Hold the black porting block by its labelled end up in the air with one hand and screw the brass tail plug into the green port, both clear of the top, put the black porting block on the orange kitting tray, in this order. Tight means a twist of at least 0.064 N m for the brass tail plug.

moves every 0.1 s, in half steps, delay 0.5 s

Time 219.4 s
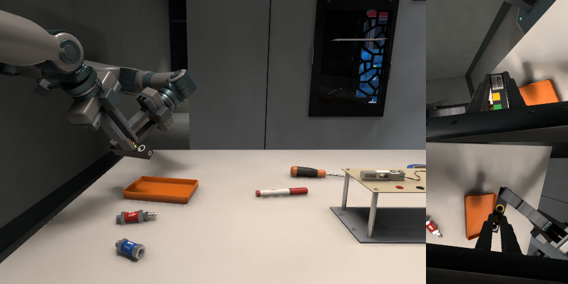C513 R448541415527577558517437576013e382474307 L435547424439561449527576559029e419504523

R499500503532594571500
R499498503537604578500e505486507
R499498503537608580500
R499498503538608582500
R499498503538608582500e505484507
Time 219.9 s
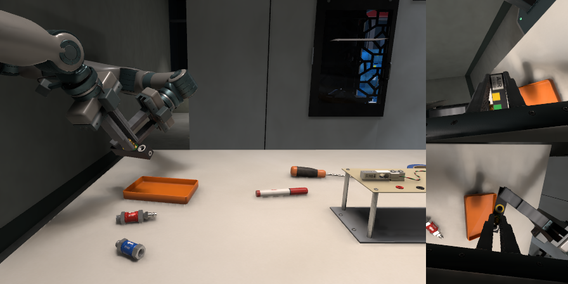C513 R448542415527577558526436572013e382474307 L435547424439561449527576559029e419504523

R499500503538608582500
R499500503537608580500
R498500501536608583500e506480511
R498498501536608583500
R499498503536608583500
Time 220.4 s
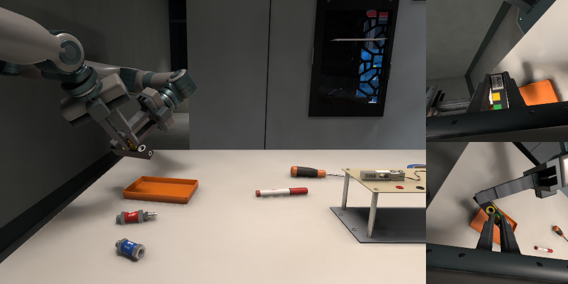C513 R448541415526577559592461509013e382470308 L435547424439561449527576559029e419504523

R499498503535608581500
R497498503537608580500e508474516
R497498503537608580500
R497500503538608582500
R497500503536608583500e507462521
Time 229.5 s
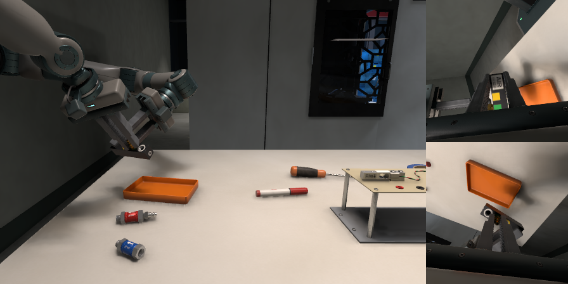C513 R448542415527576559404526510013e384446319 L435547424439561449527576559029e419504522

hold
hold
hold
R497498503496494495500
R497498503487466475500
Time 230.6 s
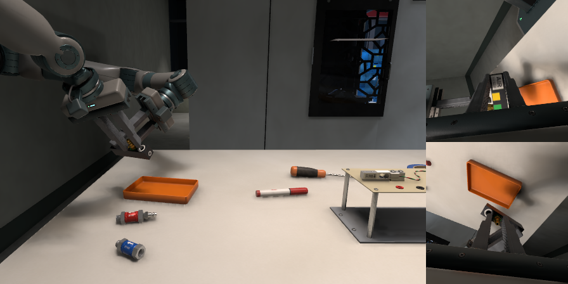C513 R448542415526577558405529504023e384447318 L435547424439561449527576559029e419504523

R497498503465396419500
R496498501465396419500e500536489
R496498501463396420500
R498498501463396420500
R499498503463396422500
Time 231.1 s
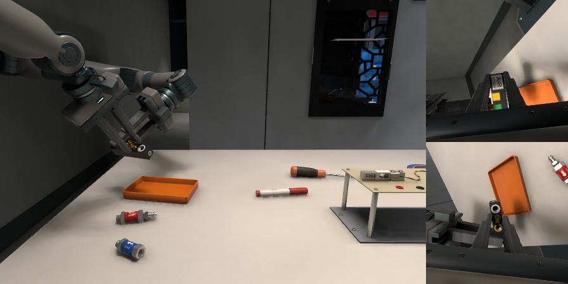C513 R448542415527577558452563439023e383457313 L435547424439561449527576559029e419504523

R499498503465396421500
R497498503465396421500e503530497
R496498501465396419500
R496498501463396420500
R496498501463396420500e501520497
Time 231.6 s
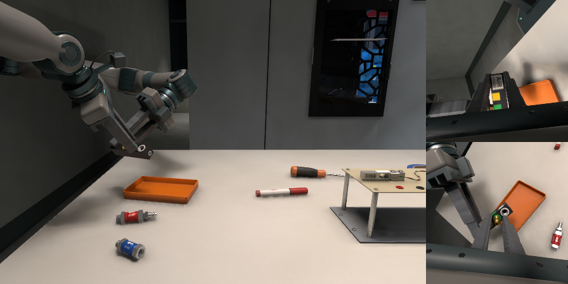C513 R448542415527577558544544422023e383464310 L435547424439561449527576559029e419504523

R496498501463396422500
R499498503463396422500
R499498503463396422500e505518502
R499498503463396420500
R496498501465396419500
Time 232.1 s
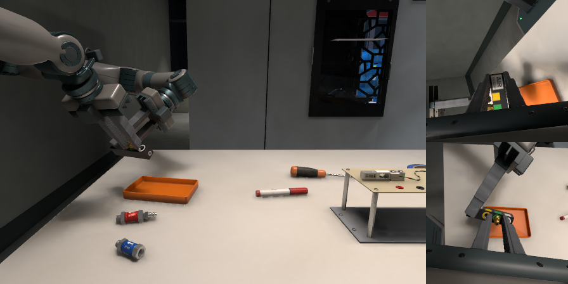C513 R448542415527576558596486475023e382470308 L435547424439561449527576559029e419504523

R496498501465396419500e503518501
R498498501463396420500
R498498501463396420500
R497500503464400424500
R497498503472420440500e503510501
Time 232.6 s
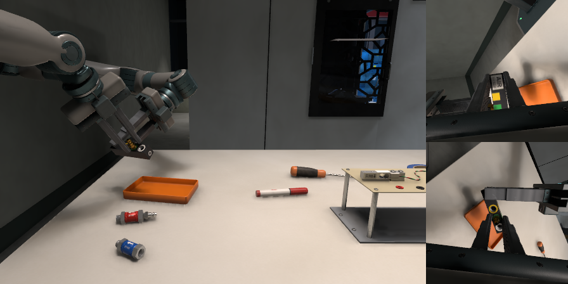C513 R448542415527577558562440550023e382473307 L435547424439561449527576559029e419504523

R499498503481444458500
R498498501490470478500
hold
hold
R496496501500500500477
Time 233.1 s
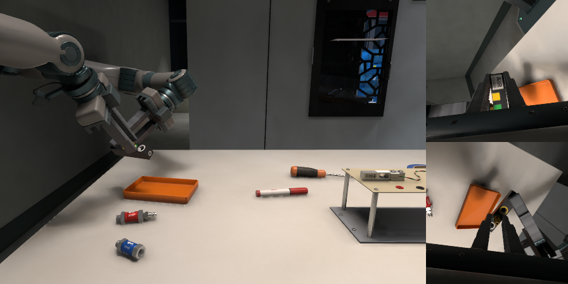C513 R448542415527576559474447581023e382476307 L435547424439561449527576559029e419504523

hold
hold
R499498503
R499498503501506504500
R499498503511534526500
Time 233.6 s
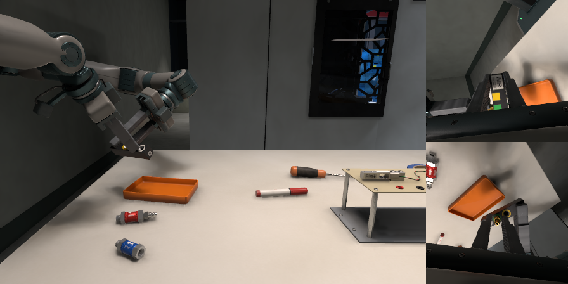C513 R448542415526576559445462574023e382477307 L435547424439561449527576559029e419504523

R498498501523568551500e504492505
R496498501531592569500
R496498501534602577500
R497498503537606580500e504490505
R499498503537606580500
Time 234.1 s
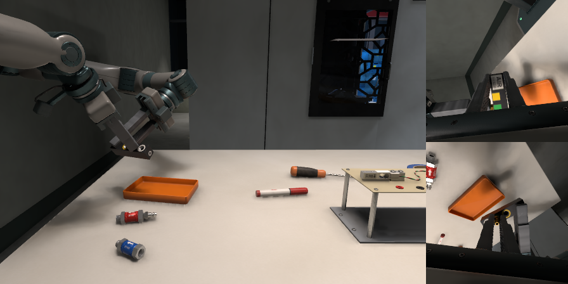C513 R448542415526577559447460575013e382477307 L435547424439561449527576559029e419504523

R499498503538606582500
R498498501537606580500e505486507
R498496501537606580500
R497496503535606581500
R497498503536608583500
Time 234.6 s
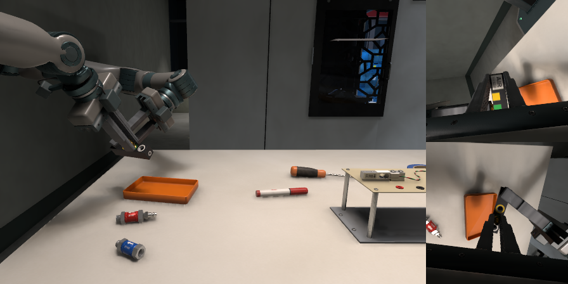C513 R448542415527577559527436572013e382475307 L435547424439561449527576559029e419505523

R499498503538608582500e505484509
R498498501537608580500
R498498501537606580500
R498496501537606580500
R497498503537606580500e506480511
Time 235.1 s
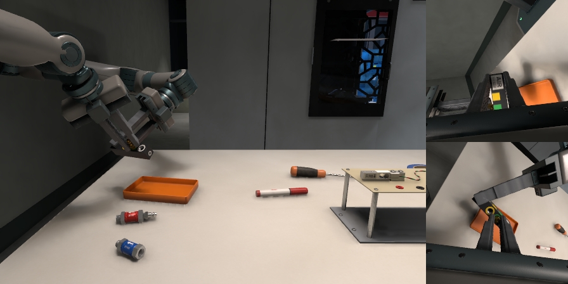C513 R448542415527577558593463507013e382471308 L435547424439561449527576559029e419504523

R499498503535606581500
R499498503535606581500
R499498503535608581500
R498498501537608580500e505470515
R498498501537608580500
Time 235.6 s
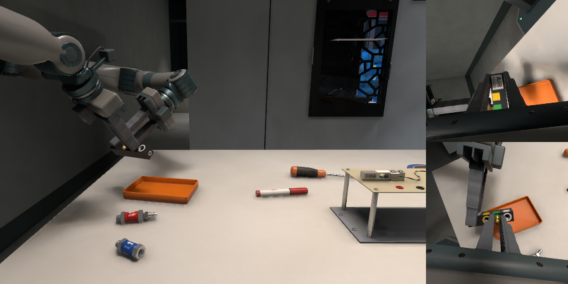C513 R448542415526576559572525435013e382468309 L435547424439561449527576559029e419505523

R498498501537606580500
R496498501535606581500
R499498503535606581500e509458526
R499498503535606581500
R499498503534602577500
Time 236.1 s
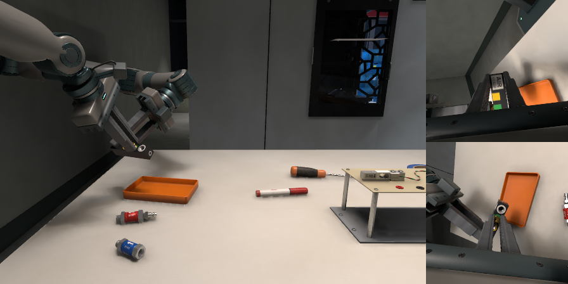C513 R448542415527576559484564424013e383462311 L435547424439561449527576559029e419505523

R498498501524572555500
R498498501513540529500
hold
hold
hold
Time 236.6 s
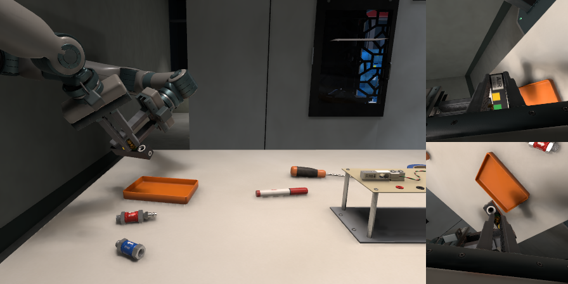C513 R448542415527577559411543484013e384453315 L435547424439561449527576559029e419504523

hold
R498498501500500500510
hold
R498498501
hold
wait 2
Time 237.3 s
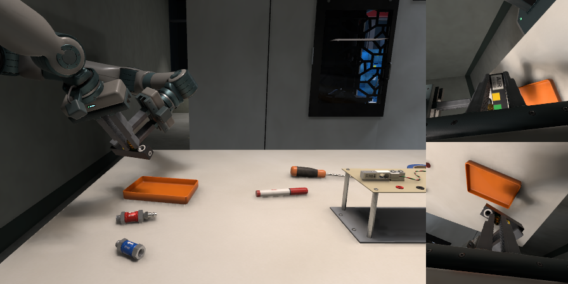C513 R448542415527577558404526510013e384448318 L435547424439561449527576559029e419504523

hold
hold
R497498503495482485500
R497498503482450462500
R496498501471420438500
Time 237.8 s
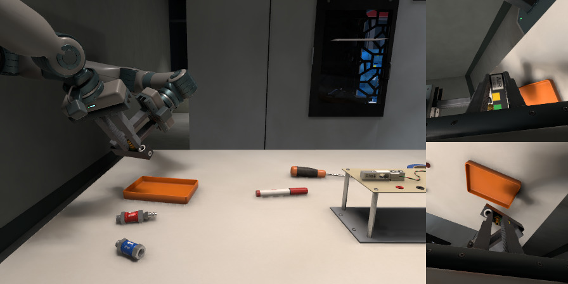C513 R448542415526577558404526510023e384449317 L435547424439561449527576559029e419504523

R496498501467402425500
R496498501465398421500
R496498501465396421500e500548483
R496498501463396420500
R498498501463396420500
R497498503465396419500
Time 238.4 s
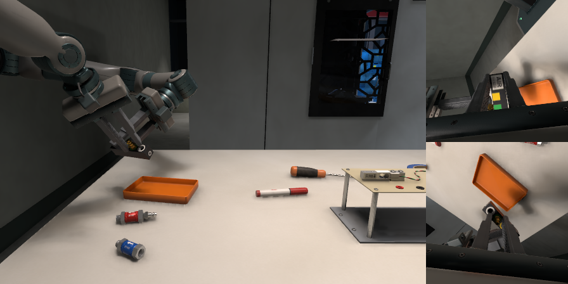C513 R448542415527577558414546479023e384452316 L435547424439561449527576559029e419504523

R499498503465396421500
R498498501465396421500e501536491
R498498501463396422500
R497498503463396420500
R497498503465396419500e504526499
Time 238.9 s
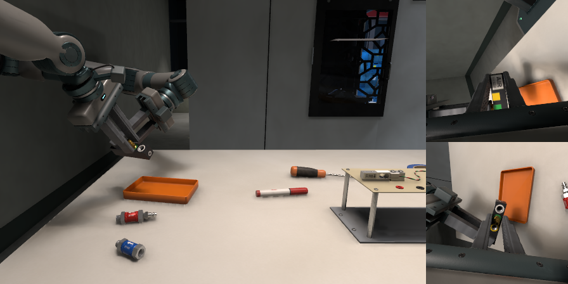C513 R448542415527577558488562423023e383460311 L435547424439561449527576559029e419505523

R497498503465396419500
R498498501465396421500
R496498501463396420500
R498498501463396420500e502516499
R497498503463396420500
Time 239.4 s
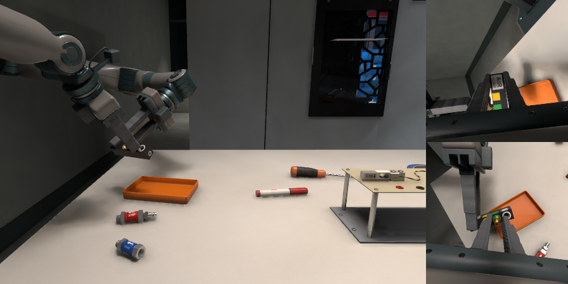C513 R448542415527577558573523436023e383467309 L435547424439561449527576559029e419504523

R498498501463396422500
R496498501463396422500
R498498501463396422500e501520497
R497498503463396420500
R499498503463396420500
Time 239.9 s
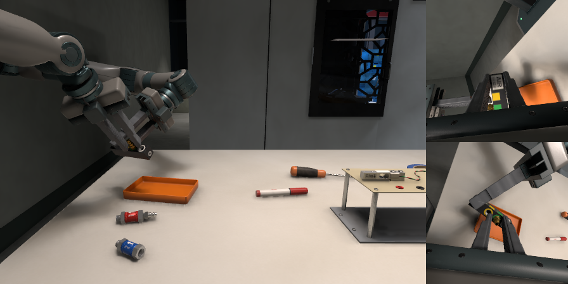C513 R448542415527577558593463506023e382471308 L435547424439561449527576559029e419504523

R497498503463394420500e503510501
R498498501463394422500
R499498503469408431500
R497498503477432449500
R496498501487460469500
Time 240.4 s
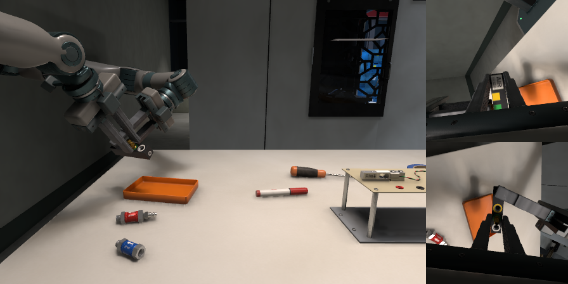C513 R448542415527577558529436571023e382474307 L435547424439561449527576559029e419504523

hold
hold
R499498503499498498500
R499498503499500498477
hold
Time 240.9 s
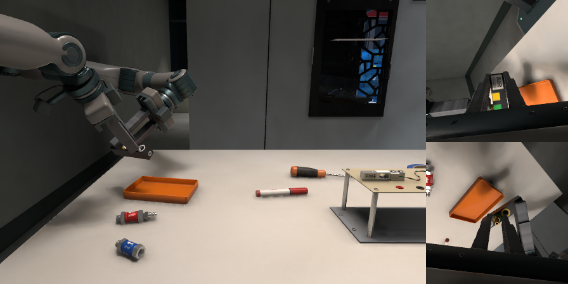C513 R448542415526577559451458577023e382477307 L435547424439561449527576559029e419505523

hold
R496498501
R496498501505518515500
R496498501517550541500e503490503
R498498501529582562500
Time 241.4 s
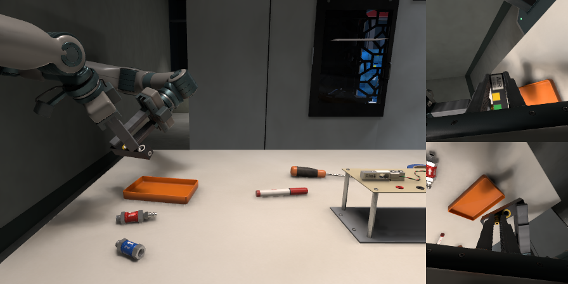C513 R448542415527576559445462575013e382477307 L435547424439561449527576559029e419505523

R497498503533598575500
R497498503537604580500
R497498503537606580500e504488505
R497498503538606582500
R497498503537606580500
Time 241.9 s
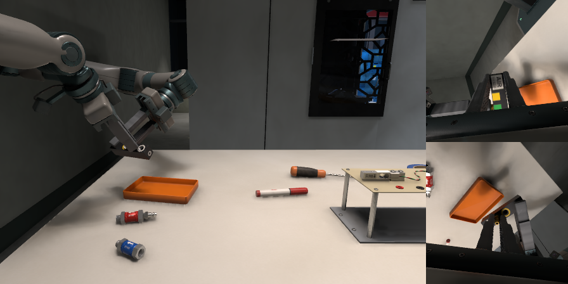C513 R448542415527577558463452580013e382477307 L435547424439560449527577559029e419505523

R497498503538606582500
R497498503537606580500e504490505
R497498503538606582500
R497498503537606580500e505482509
R497498503537606580500
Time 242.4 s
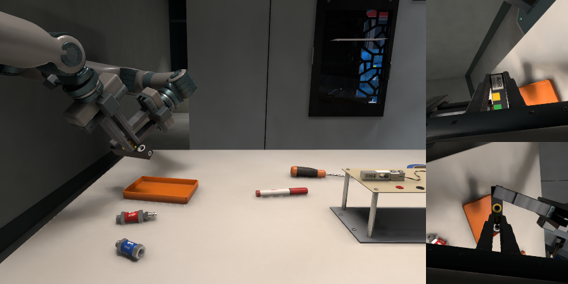C513 R448542415527577558554438557013e382474307 L435547424439561449527576559029e419504523

R499496503537606580500
R499496503537608580500
R499496503537608580500e505480509
R499498503537608580500
R499498503537606580500e507476512 L496498501500500500500
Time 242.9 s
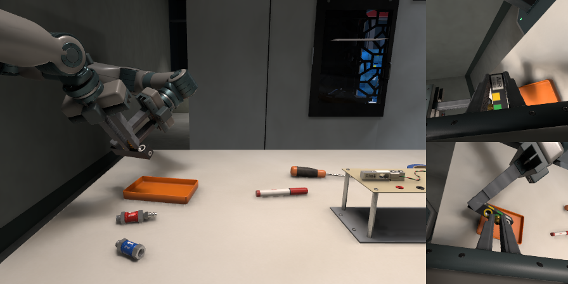C513 R448542415527577558596480482013e383471308 L435547424439561449527576559029e419504523

R499498503537606580500
R499498503537606580500
R498498501535606581500e505470513
R498498501536608583500
R498498501536608583500
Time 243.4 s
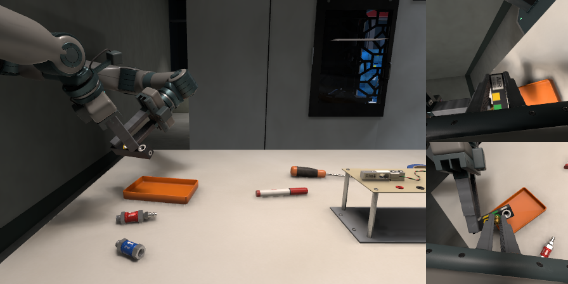C513 R448542415527577558549541423013e383467309 L435547424439561449527576559029e419504523

R498498501535608581500
R498498501535606581500e506458521
R498498501537606580500
R498498501531588568500
R498498501517556543500
